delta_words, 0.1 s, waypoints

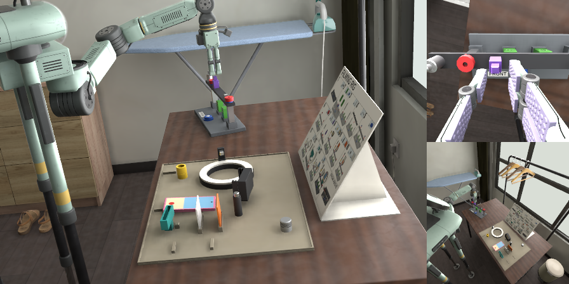R -60 531 2037, 1 100 0, 23 0 -97, 30. Base. Camera 1497, -4 38 93, 99 11 0

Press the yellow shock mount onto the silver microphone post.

R left 17 up 28 near 80 tipleft 1 open 14 B500500500
